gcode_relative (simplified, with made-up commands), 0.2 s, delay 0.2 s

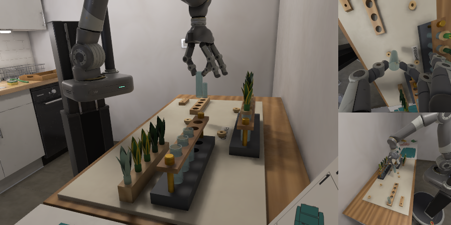R 463 300 240, 0 0 -100, 98 18 0, 24, tips 0 -26 176, 30 99 175, 0 21 178, -30 99 175. Camera 1143 -422 380, -74 60 -30, 64 77 -5

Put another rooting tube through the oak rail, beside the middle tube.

G91 G1 X30.0 Y-35.9 Z6.3 A0.0 B0.0 C0.0 S9.6
